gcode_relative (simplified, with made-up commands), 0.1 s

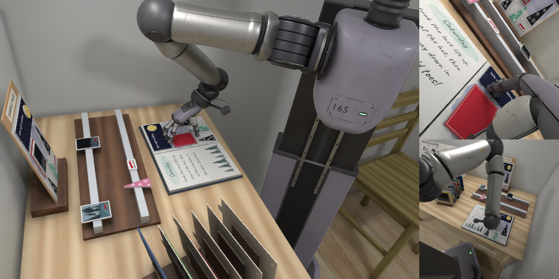R 33 -402 26, 0 0 -100, 68 -73 -1, 80, tips 12 -7 104, 20 85 106, 5 86 105, -8 34 55. Base. Camera 764 -127 623, -77 -20 -61, -33 94 11

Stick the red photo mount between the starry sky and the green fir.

G91 G1 X0.0 Y-0.1 Z2.1 A0.0 B0.0 C0.0 S80.6
